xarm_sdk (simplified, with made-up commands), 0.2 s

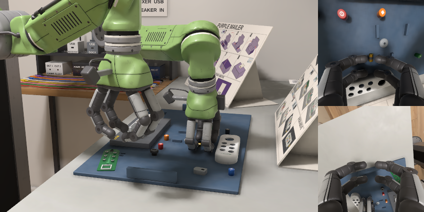R 460 -307 109, 0 0 -100, -96 29 0, 16, tips 18 -16 131, 18 16 131, -18 16 131, -18 -16 130. L 559 -49 12, 2 24 -97, 8 97 24, 13, tips 18 15 130, 18 -15 131, -18 -14 131, -18 15 130. Base. Camera 692 -898 331, -27 93 -25, 96 28 -1
right.set_servo_cartesian([460.2, -307.1, 109.2, 179.9, -0.1, -106.9])
right.set_gripper_position(109)
right.move_thumb(18.4, -16.1, 130.8)
right.move_index(18.4, 16.0, 130.7)
right.move_middle(-18.4, 16.0, 130.7)
right.move_ring(-18.4, -15.8, 130.2)
left.set_servo_cartesian([558.9, -49.2, 12.3, 166.1, -0.1, 175.3])
left.set_gripper_position(88)
left.move_thumb(18.4, 14.5, 130.5)
left.move_index(18.4, -14.5, 130.7)
left.move_middle(-18.4, -14.3, 130.7)
left.move_ring(-18.4, 14.8, 130.3)
base.move(0.0, 0.0, 0.0)

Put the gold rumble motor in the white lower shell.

right.set_servo_cartesian([460.0, -307.1, 109.2, 179.9, -0.2, -106.9])
right.set_gripper_position(110)
right.move_index(18.4, 16.4, 130.3)
right.move_middle(-18.4, 16.4, 130.3)
right.move_ring(-18.4, -16.1, 130.3)
left.set_servo_cartesian([558.8, -49.1, 11.3, 166.2, -0.1, 175.3])
left.set_gripper_position(71)
left.move_thumb(18.4, 12.0, 130.5)
left.move_index(18.4, -12.1, 130.7)
left.move_middle(-18.4, -11.8, 130.6)
left.move_ring(-18.4, 12.3, 130.3)
base.move(0.1, -0.2, 0.0)
